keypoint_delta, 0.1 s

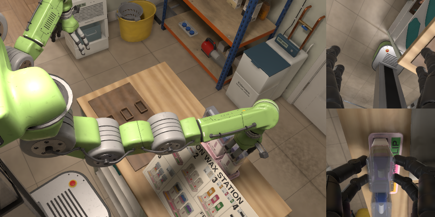R 374 965 494, -1 100 0, -88 -1 -47, 38, tips 19 -26 146, 18 27 146, -18 27 146, -18 -26 146. L -306 938 963, 0 100 0, 90 0 -43, 126, tips 18 74 147, 18 -74 147, -18 -74 147, -18 74 147. Base. Camera 1133, 8 82 57, 100 -10 0

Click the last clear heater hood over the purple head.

R500502500504500503496499498t500496500i500502500m500502500r500497500 L501500500 B500500500
